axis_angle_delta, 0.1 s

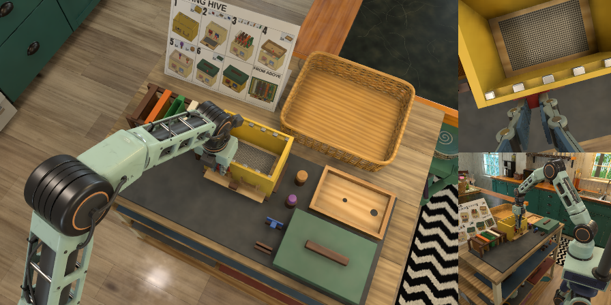R 524 -220 143, 4 -2 -100, -27 -96 0, 15. Base. Camera 123 -326 1131, 41 8 -91, 18 -98 0

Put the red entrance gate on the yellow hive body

position: 0.1 0.0 -0.5; rotation: -0.31 -0.95 -0.06 0.1; gripper: 0.0
base: 0.0 0.0 0.0
